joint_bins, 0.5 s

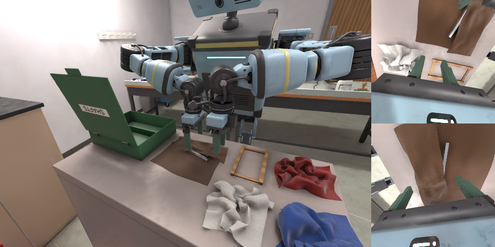R joints 120 19 -110 110 89 -71 -1, 408 -41 58, -2 0 -100, 100 1 -2, 110. L joints 119 26 -99 97 92 -82 -20, 503 92 115, 0 -1 -100, -100 0 0, 41. Torso joints 417. Base. Camera 946 226 420, -78 -44 -44, -47 88 -5

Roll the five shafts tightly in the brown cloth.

127 126 128 127 126 129 130 255 121 117 127 113 124 132 125 94 128 128 128 128
